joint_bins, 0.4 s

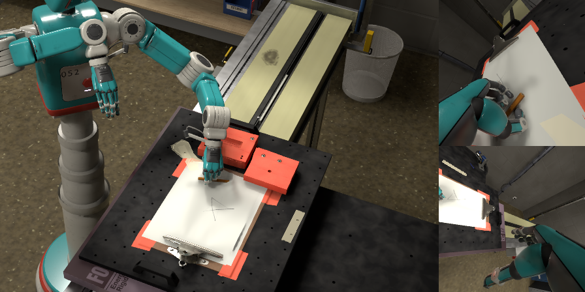R joints 125 17 -85 105 -95 95 -92, 321 21 321, 0 0 -100, 100 0 0, 63, tips 10 -8 81, 14 69 82, 3 70 83, -8 70 80, -19 69 68. L joints 27 49 -20 88 64 -60 -7, 389 237 57, -4 -13 -99, -95 32 0, 11, tips 11 -16 72, 11 -45 73, 4 -29 49, -6 -26 44, -14 -25 40. Torso joints 386. Camera 1568 -301 1414, -65 32 -69, 39 92 5

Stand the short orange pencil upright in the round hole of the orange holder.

128 128 128 128 128 128 128 255 128 128 128 128 128 128 128 128 128 128 128 128 128 128 128 128 127 128 125 128 130 126 42 128 128 128 128 128 128 128 128 128 128 128 128 128 128 128 128
